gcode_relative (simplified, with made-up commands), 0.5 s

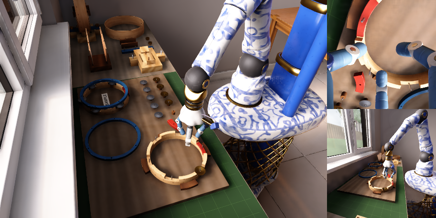R 388 162 95, 0 1 -100, 100 -2 0, 46, tips 0 -31 147, 27 15 146, -27 16 146. Base. Camera 667 697 758, -23 -71 -67, -95 30 1

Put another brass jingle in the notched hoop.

G91 G1 X-5.3 Y-119.2 Z0.2 A-0.3 B0.0 C0.9 S46.4
